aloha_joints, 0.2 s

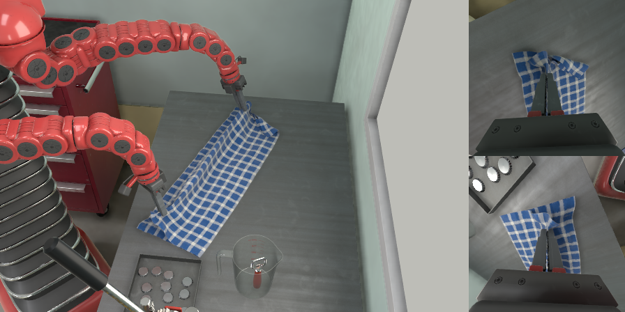R joints -21 32 -21 -1 -4 -26 -31, 542 312 69, 19 9 -98, -98 -6 -20, 2. L joints 101 34 -18 -5 14 -21 -135, 322 804 69, 21 22 -95, 88 37 29, 2. Torso joints 734. Camera 1349 -78 1184, -54 45 -71, 63 78 1
[1.765, 0.589, -0.316, -0.086, 0.241, -0.363, -2.358, 0.03, -0.359, 0.557, -0.360, -0.026, -0.068, -0.457, -0.546, 0.03, 0.734]

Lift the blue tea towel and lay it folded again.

[1.784, 0.594, -0.332, -0.068, 0.285, -0.367, -2.350, 0.00, -0.327, 0.582, -0.389, -0.037, -0.084, -0.434, -0.512, 0.02, 0.734]
